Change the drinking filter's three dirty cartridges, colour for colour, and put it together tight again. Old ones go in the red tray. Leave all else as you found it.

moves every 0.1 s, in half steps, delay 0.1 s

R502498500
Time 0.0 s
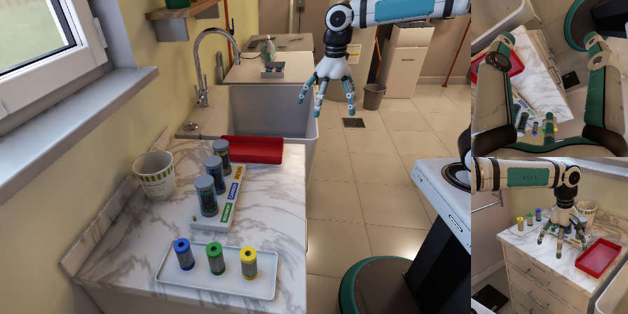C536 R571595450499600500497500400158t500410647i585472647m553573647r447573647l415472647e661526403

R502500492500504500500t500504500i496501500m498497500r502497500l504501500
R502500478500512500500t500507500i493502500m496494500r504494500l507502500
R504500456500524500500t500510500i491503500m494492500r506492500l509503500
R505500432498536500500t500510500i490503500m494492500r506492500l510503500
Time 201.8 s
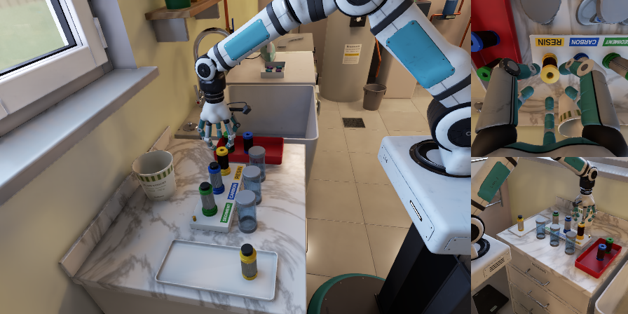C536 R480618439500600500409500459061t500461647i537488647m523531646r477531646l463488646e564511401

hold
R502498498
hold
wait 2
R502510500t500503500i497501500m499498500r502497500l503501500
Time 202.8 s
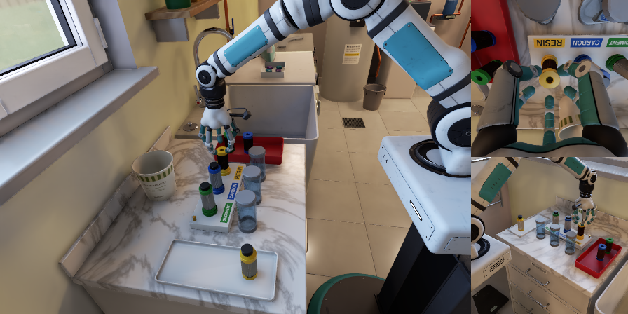C536 R480624438500600500409500459053t500466647i532489647m521529646r480528646l466489646e563512402

R504520500t500505500m498497500r503496500l504502500
R502508500t500505500i495502500m498497500r503496500l504502500
R502502500t500505500i495502500m498497500r503496500l504501500
Rt500505500i495502500m498497500r503496500l504501500
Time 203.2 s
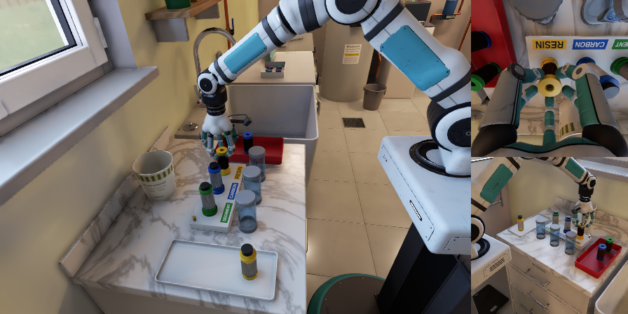C536 R480628438500600500409500459043t500472647i527491647m519525646r483523647l471491646e561514403

Rt500499500i499500500m498497500r503496500l504501500
Rm498497500r500499500l504501500
Rm497497500l505501500
Rm497497500r500500499l505501500
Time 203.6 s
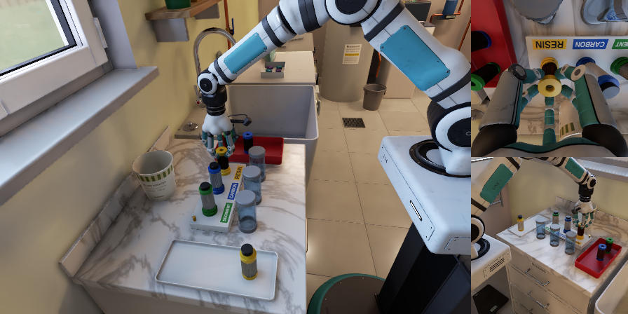C536 R480628438500600500409500459039t500472647i527491647m516522646r484521647l475492647e561514403

Rm497497501l499500500
Rt500512494i483506491m491487492r511485491l516506491
Rt500524487i467511479m481474479r520473479l532511478
Rt500528483i463512473m478470472r523469473l537512472
Rt500522488i469510480m482476480r519475480l531510479
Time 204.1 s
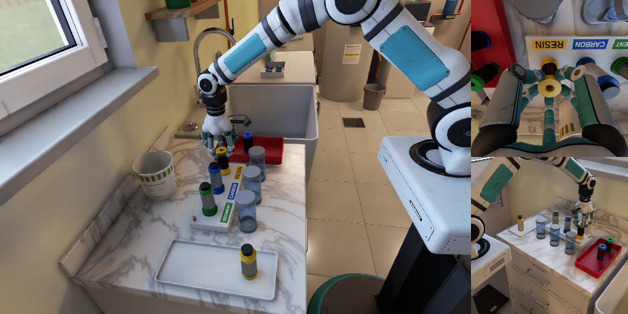C536 R480629438500600500409500459033t500475645i524493646m514520646r485519645l478493646e561514403

Rl530510480
Ri469509481m482476481
Rr520476481
R504496500
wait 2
R502480500
R502464500
R504444500500498500500t500524486i465510476m479473477r522473477l533511476
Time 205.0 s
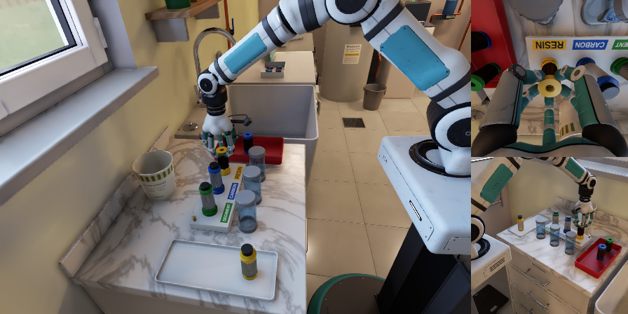C536 R480628438500600500409500459033t500475645i524493646m515520646r485519645l478493646e561514402

R508424504t500527484i462511472m477470473r524470473l537512472
R520424514500492500500t500529481i459512467m475468468r526468468l540513467
R534440526500486500500m475468469l539513468
R546472540500482500500
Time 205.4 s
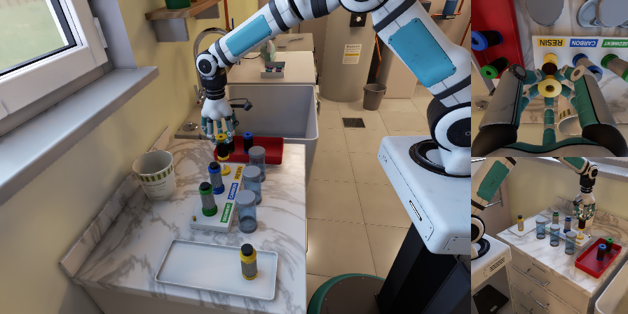C536 R482614440500600500410500456032t500475645i524493646m515520646r486519645l478493646e567508401

R556492548500476500500
R568508555500472498500
R576514563500468498500
R580518565500466500500
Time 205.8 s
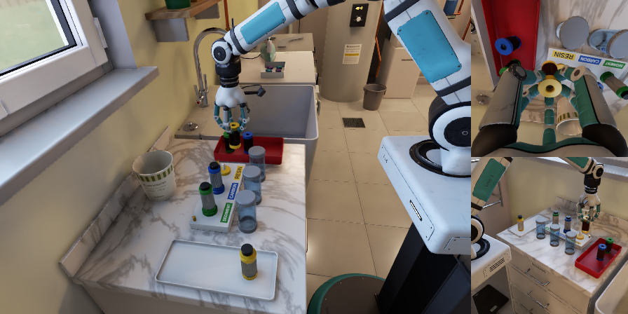C536 R494611450500600500419500441032t500475645i524493646m515520646r486519645l478493646e574504403

R581516567500466500500
R578516563500468500500
R572518559502470500500
R562528550502474500500
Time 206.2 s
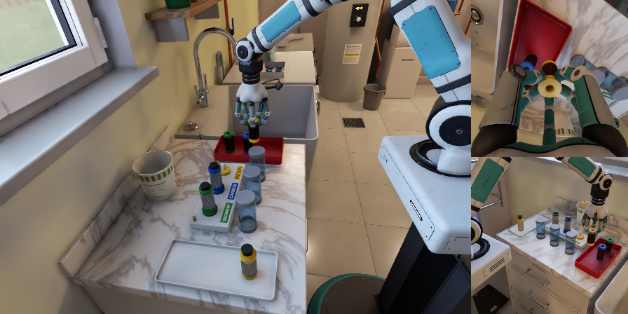C536 R511615464500600499437499422032t500475645i524493646m515520646r486519645l478493646e581502409

R548538538500480500500
R530556524500488498500
R516568512502494498500
R506566502
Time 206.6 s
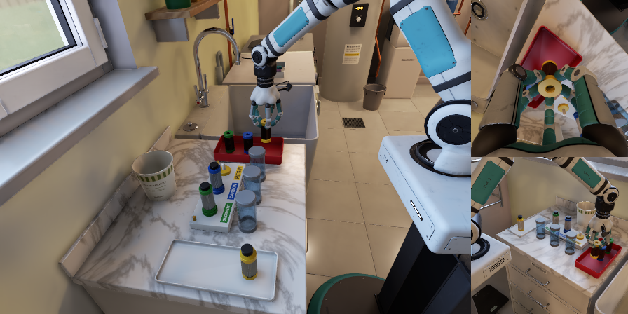C536 R522625473500600499450499413032t500475645i524493646m515520646r486519645l478493646e582505414

R504554498
R504538498
R502522498
R502508498i459511467r527469468l539513468
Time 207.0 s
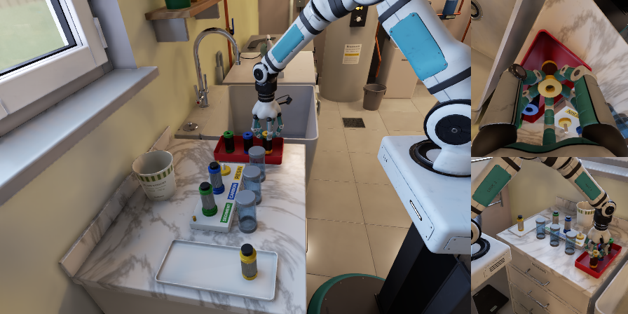C536 R523637474501600500451500413032t500475645i524493646m515520646r486519645l478493646e578509419

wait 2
R502502498t500522487i467509478m479475479r522474478l531510478
R502504498t500508496i487503494m492490494r508490494l512504494
R502502498t500499500i500500501m500500501r500500501l500500501
Ri501500500m500501500r500501500l499500500
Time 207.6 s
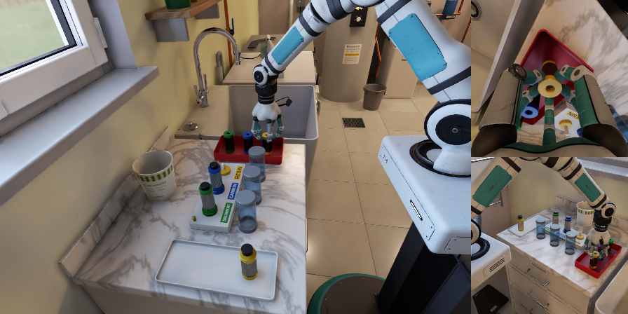C536 R523638474500600500451500413033t500475645i525493646m515520646r486519645l478493646e577510419

R504500496
Rt500500499i500500499m500500499r500500499l500500499
R502496498t500498499i502499499m501502499r499502499l498499499
R502490498t500492501i506497500m505506500r495507500l492497500
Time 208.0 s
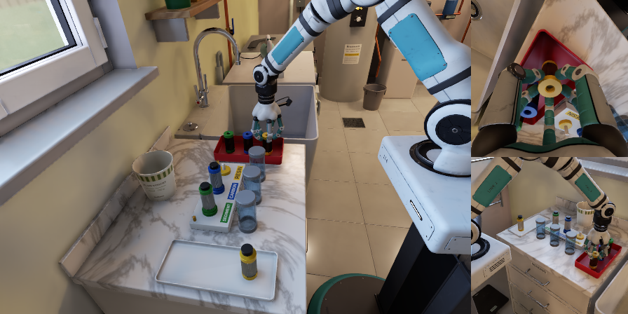C536 R523638474500600500451500413037t500473645i527492646m516522646r484521646l476492646e578510419

R502476498t500487501i511495500m508511500r492512500l486496500
R502460496t500487502i511496501m507510501r492511501l487496501
R500442486t500493501r495507501
R498428470500504502500
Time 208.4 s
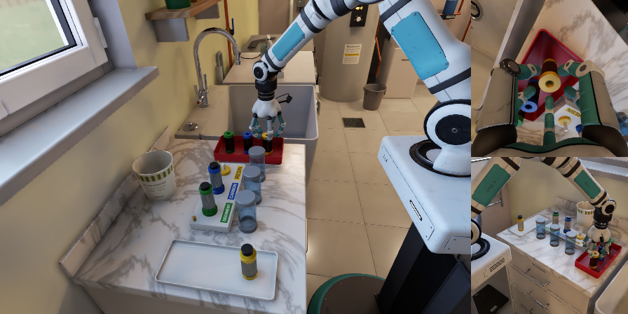C536 R523634474500600500451500413060t500461646i536488646m523530646r478530646l465489646e579508417

R494432448500508502500
R489448428500510500500
R485470412500510498500
R485488402498512500500
